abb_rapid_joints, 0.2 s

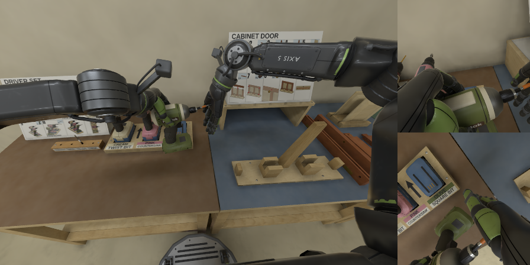R joints 117 33 -109 95 -51 65 -50, 471 -13 251, -14 88 -46, 17 -44 -88, 28, tips 55 104 75, 26 141 100, 4 153 102, -17 145 97, -40 123 85. L joints 108 42 -88 128 -119 77 -68, 457 51 268, 18 -43 -88, -97 -21 -10, 45, tips 10 -14 124, 20 -74 125, 4 -74 126, -13 -73 122, -27 -82 110. Torso joints 369. Base. Camera 105 -7 539, 70 -6 -71, -9 -100 0
T_ROB_R: MoveAbsJ [117.5,33.1,-108.8,94.6,-51.4,64.5,-50.3], vmax, fine, tool0;
T_ROB_R: g_MoveTo 28.2;
T_ROB_R: Set_thumb [55.1,103.8,74.6];
T_ROB_R: Set_index [26.1,140.7,100.5];
T_ROB_R: Set_middle [4.2,153.2,102.2];
T_ROB_R: Set_ring [-17.3,144.9,97.3];
T_ROB_R: Set_little [-40.2,122.9,85.2];
T_ROB_L: MoveAbsJ [107.8,41.8,-88.0,127.7,-118.5,76.9,-68.3], vmax, fine, tool0;
T_ROB_L: g_MoveTo 44.9;
T_ROB_L: Set_thumb [9.8,-14.1,123.9];
T_ROB_L: Set_index [19.6,-74.4,125.3];
T_ROB_L: Set_middle [3.6,-73.6,125.6];
T_ROB_L: Set_ring [-13.3,-72.6,122.1];
T_ROB_L: Set_little [-27.4,-82.0,109.7];
Set_torso [369.1];
Set_base [0.0,0.0,0.0];

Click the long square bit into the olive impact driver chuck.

T_ROB_R: MoveAbsJ [117.8,32.4,-108.9,95.4,-51.7,64.1,-49.4], vmax, fine, tool0;
T_ROB_R: Set_thumb [55.2,103.7,74.6];
T_ROB_R: Set_index [27.0,143.9,96.3];
T_ROB_R: Set_middle [3.9,152.8,102.9];
T_ROB_R: Set_ring [-17.2,144.4,97.7];
T_ROB_R: Set_little [-40.2,122.7,85.4];
T_ROB_L: MoveAbsJ [108.1,41.1,-87.7,127.5,-118.2,76.8,-68.2], vmax, fine, tool0;
T_ROB_L: g_MoveTo 30.3;
T_ROB_L: Set_thumb [18.9,-61.1,108.0];
T_ROB_L: Set_index [20.3,-49.2,118.2];
T_ROB_L: Set_middle [4.9,-58.6,120.6];
T_ROB_L: Set_ring [-12.3,-65.0,120.0];
T_ROB_L: Set_little [-27.3,-82.0,109.7];
Set_base [0.2,0.0,0.0];
